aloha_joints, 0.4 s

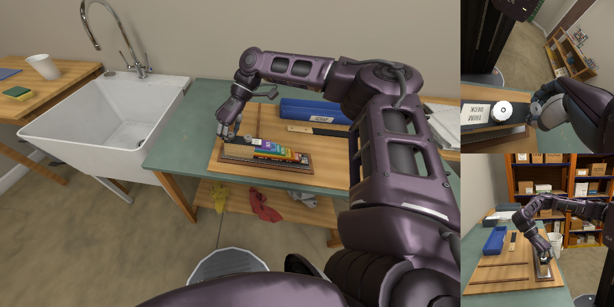R joints 103 36 -103 84 138 -79 -83, 467 -77 959, 0 0 -100, -57 82 0, 21, tips 14 22 105, 20 56 105, 5 56 105, -8 36 47, -18 35 42. Torso joints 589. Base. Camera 126 -15 1304, 61 -11 -79, -18 -98 0
[1.795, 0.624, -1.806, 1.470, 2.406, -1.374, -1.449, 0.27, 0.014, 0.022, 0.105, 0.020, 0.056, 0.105, 0.005, 0.056, 0.105, -0.008, 0.036, 0.047, -0.018, 0.035, 0.042, 0.589, 0.000, 0.000, 0.000]

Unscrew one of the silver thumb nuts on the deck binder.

[1.924, 0.784, -1.944, 1.769, 2.261, -0.920, -0.833, 0.33, 0.013, 0.020, 0.104, 0.020, 0.058, 0.105, 0.005, 0.060, 0.105, -0.009, 0.036, 0.047, -0.017, 0.034, 0.043, 0.590, 0.000, 0.000, 0.000]
